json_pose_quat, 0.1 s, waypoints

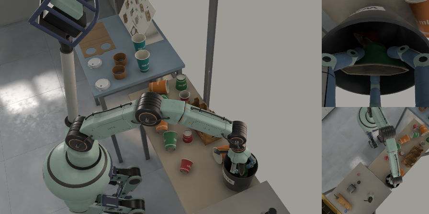R 627 -202 129, 16 -5 -99, 72 68 9, 45, tips 0 -29 146, 27 15 146, -28 16 146. Base. Camera 249 -868 1437, 5 63 -77, 99 -15 -6
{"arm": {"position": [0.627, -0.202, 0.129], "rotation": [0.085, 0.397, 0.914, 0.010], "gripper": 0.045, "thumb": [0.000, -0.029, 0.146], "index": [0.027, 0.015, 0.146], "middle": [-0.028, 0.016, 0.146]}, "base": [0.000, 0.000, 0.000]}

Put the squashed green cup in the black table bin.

{"arm": {"position": [0.627, -0.202, 0.123], "rotation": [0.085, 0.395, 0.915, 0.008], "gripper": 0.031, "thumb": [0.000, -0.025, 0.145], "index": [0.021, 0.013, 0.145], "middle": [-0.020, 0.012, 0.144]}}
